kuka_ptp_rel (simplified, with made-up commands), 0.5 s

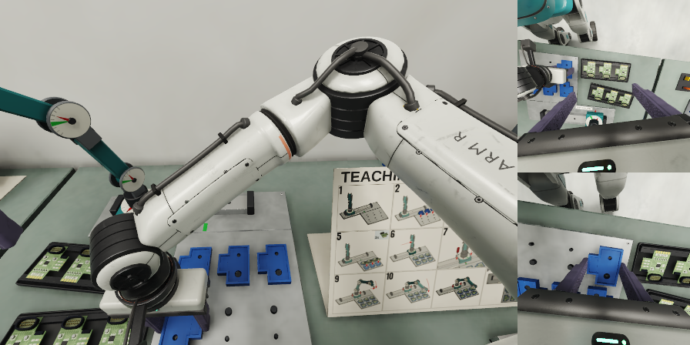R joints 102 -4 -112 103 97 -66 119, 310 69 39, 0 0 -100, 27 96 0, 71. L joints 128 58 -95 112 -60 107 -122, 360 260 309, 0 0 -100, 0 100 0, 128. Torso joints 387. Base. Head -18 41. Camera 150 -25 514, 72 -23 -66, -30 -95 0

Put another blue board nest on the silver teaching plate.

R: PTP_REL {A1 -0.85, A2 -0.33, A3 -0.78, A4 -0.31, A5 -0.91, A6 0.58, A7 0.27}
R: GRIP(60.7)
